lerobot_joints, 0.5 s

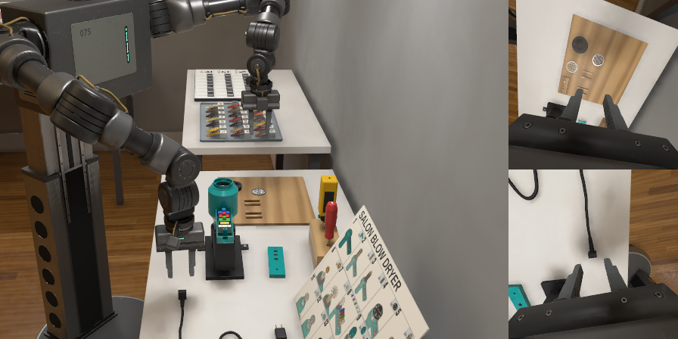R joints 85 16 -126 83 -53 0 23, 532 -183 82, -1 0 -100, -71 -70 0, 40. L joints 106 52 -120 128 -71 -2 115, 405 342 251, 0 1 -100, 74 67 0, 38. Torso joints 852. Base. Camera 1304 -1054 900, -50 76 -43, 83 56 2
{"right_j1.pos": 85.4, "right_j2.pos": 16.5, "right_j3.pos": -125.9, "right_j4.pos": 83.5, "right_j5.pos": -52.6, "right_j6.pos": 0.0, "right_j7.pos": 23.5, "right_grip.pos": 36, "left_j1.pos": 106.5, "left_j2.pos": 52.4, "left_j3.pos": -119.7, "left_j4.pos": 128.2, "left_j5.pos": -71.2, "left_j6.pos": -2.1, "left_j7.pos": 115.0, "left_grip.pos": 35, "t1.pos": 851.9, "forward.pos": 0.0, "left.pos": 0.0, "turn_left.pos": 0.0}

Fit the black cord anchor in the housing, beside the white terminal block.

{"right_j1.pos": 82.8, "right_j2.pos": 16.3, "right_j3.pos": -124.7, "right_j4.pos": 80.8, "right_j5.pos": -52.8, "right_j6.pos": -1.1, "right_j7.pos": 21.4, "right_grip.pos": 36, "left_j1.pos": 106.2, "left_j2.pos": 52.4, "left_j3.pos": -119.8, "left_j4.pos": 128.0, "left_j5.pos": -71.1, "left_j6.pos": -2.3, "left_j7.pos": 114.9, "left_grip.pos": 35, "t1.pos": 853.3, "forward.pos": 0.1, "left.pos": 0.0, "turn_left.pos": 0.0}
